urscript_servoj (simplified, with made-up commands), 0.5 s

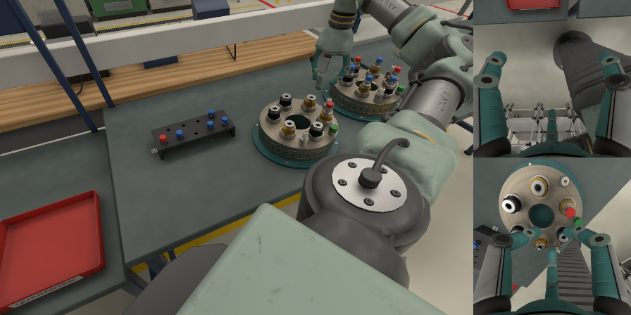R joints 84 101 -68 79 -142 134 -47, 236 -713 227, 0 0 -100, -91 42 0, 41, tips 0 -28 147, 25 14 147, -25 15 147. L joints 117 34 -79 117 -103 128 -47, 355 126 365, 0 0 -100, 0 -100 0, 142, tips 0 82 147, 71 -41 147, -71 -41 147. Torso joints 417. Base. Head -53 49. Camera 70 -65 582, 40 -53 -75, -80 -60 0
right: servoj([1.4710, 1.7686, -1.1935, 1.3799, -2.4756, 2.3368, -0.8220])
right: rq_move(181)
right: set_thumb([0.000, -0.028, 0.147])
right: set_index([0.025, 0.014, 0.147])
right: set_middle([-0.025, 0.015, 0.147])
left: servoj([2.0496, 0.5931, -1.3719, 2.0348, -1.7915, 2.2331, -0.8207])
left: rq_move(0)
left: set_thumb([0.000, 0.082, 0.147])
left: set_index([0.071, -0.041, 0.147])
left: set_middle([-0.071, -0.041, 0.147])
set_torso([0.417])
set_base([0.000, 0.000, 0.0000])
set_head([-0.9255, 0.8490])

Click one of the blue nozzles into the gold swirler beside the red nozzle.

right: servoj([1.4137, 1.5414, -1.1333, 1.4527, -2.4830, 2.3500, -0.5335])
right: set_thumb([0.000, -0.028, 0.146])
right: set_index([0.025, 0.015, 0.146])
right: set_middle([-0.026, 0.015, 0.146])
left: servoj([2.0496, 0.5932, -1.3701, 2.0372, -1.7904, 2.2331, -0.8177])
set_base([0.000, 0.000, -0.0003])
